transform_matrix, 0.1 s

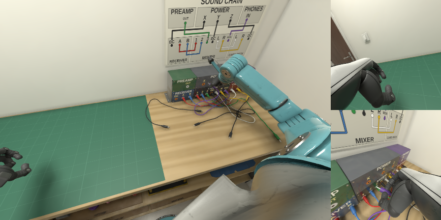R 479 -553 128, 46 15 -87, 6 -99 -14, 0, tips 18 36 106, 19 56 107, 6 45 62. L 525 242 119, 38 -28 -88, -90 -32 -29, 12, tips 17 -28 107, 17 -66 108, 6 -44 74. Base. Head -33 45. Camera 150 -44 509, 59 -39 -71, -55 -84 0
right matrix: 0.886 0.060 0.460 0.479 -0.013 -0.988 0.153 -0.553 0.464 -0.141 -0.875 0.128; gripper: 0.000; thumb: 0.018 0.036 0.106; index: 0.019 0.056 0.107; middle: 0.006 0.045 0.062
left matrix: 0.198 -0.903 0.382 0.525 -0.905 -0.318 -0.283 0.242 0.377 -0.289 -0.880 0.119; gripper: 0.012; thumb: 0.017 -0.028 0.107; index: 0.017 -0.066 0.108; middle: 0.006 -0.044 0.074
base: 0.000 0.000 0.000
head: -0.577 0.785

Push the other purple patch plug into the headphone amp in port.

right matrix: 0.877 -0.128 0.463 0.461 -0.185 -0.980 0.079 -0.595 0.443 -0.155 -0.883 0.125; thumb: 0.022 0.061 0.088; index: 0.025 0.032 0.088
left matrix: 0.198 -0.903 0.382 0.525 -0.905 -0.318 -0.282 0.242 0.376 -0.290 -0.880 0.119
head: -0.579 0.785
